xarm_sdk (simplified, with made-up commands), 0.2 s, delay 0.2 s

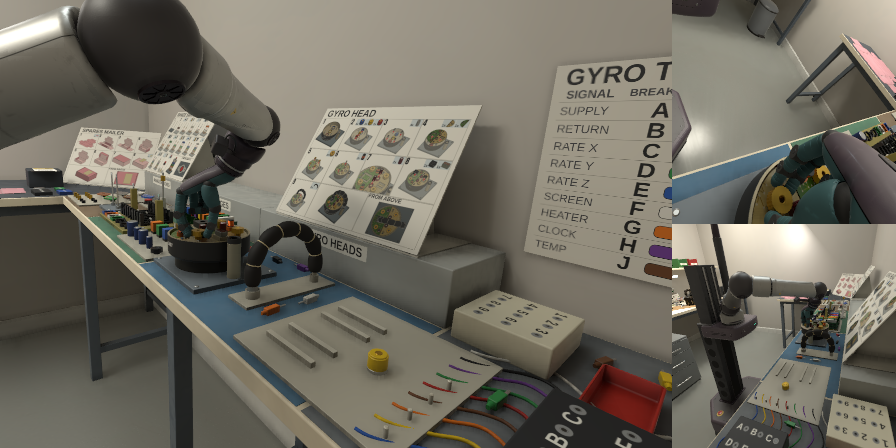R 507 86 894, 0 0 -100, -56 83 0, 21, tips 15 28 124, 24 65 125, 6 65 125, -10 41 66, -21 39 59. Base. Camera 165 -587 1081, 72 66 -21, 68 -73 7
arm.set_servo_cartesian([506.5, 86.3, 893.9, -179.8, 0.0, -145.6])
arm.set_gripper_position(190)
arm.move_thumb(14.7, 28.5, 124.5)
arm.move_index(23.8, 64.8, 125.4)
arm.move_middle(5.8, 65.1, 125.4)
arm.move_ring(-9.7, 40.6, 65.7)
arm.move_little(-20.8, 39.4, 59.5)
base.move(0.0, 0.0, 0.0)

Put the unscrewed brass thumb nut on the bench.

arm.set_servo_cartesian([506.4, 86.5, 894.0, -179.8, 0.0, -145.6])
arm.set_gripper_position(38)
arm.move_thumb(15.1, 32.5, 123.6)
arm.move_index(23.8, 59.8, 125.5)
arm.move_middle(5.8, 60.1, 125.5)
arm.move_ring(-9.8, 40.4, 65.9)
arm.move_little(-20.5, 39.4, 59.6)
base.move(0.0, 0.1, 0.0)
